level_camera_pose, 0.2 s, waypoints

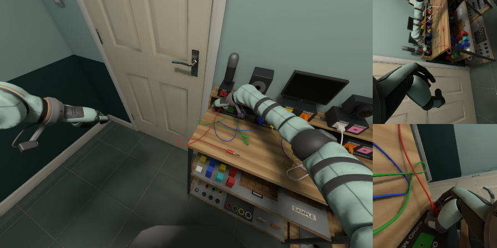R 178 511 556, 13 90 41, -96 1 28, 3, tips 18 28 90, 15 49 92, 5 38 53. L -292 340 298, -17 90 40, -93 -1 -37, 10, tips 14 -23 90, 15 -56 91, 6 -37 62. Base. Head 0 41. Camera 1366, 0 75 66, 100 0 0
R544628389513590541404501528003t500500500i500500500m500500500 L427585324483590540407499463010t500500500i500500500m500500500 B500500500 E500500

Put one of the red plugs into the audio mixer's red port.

R545628389513590541404501528006t501498499i500502499 L427585325483590540407499463011
